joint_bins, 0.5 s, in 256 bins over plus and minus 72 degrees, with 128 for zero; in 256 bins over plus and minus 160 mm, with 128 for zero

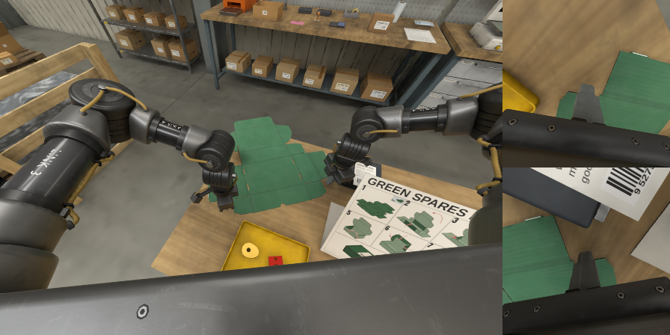R joints 92 47 -122 109 -61 -9 51, 451 -351 31, 0 -2 -100, -99 -15 0, 0. L joints 87 5 -115 111 -68 -11 114, 390 60 31, 0 1 -100, 99 15 0, 0. Torso joints 796. Base. Head -5 55. Camera 121 -6 641, 57 -5 -82, -9 -100 0

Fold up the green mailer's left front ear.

125 126 128 127 129 126 129 0 124 126 129 122 127 127 125 1 125 128 128 128 128 128
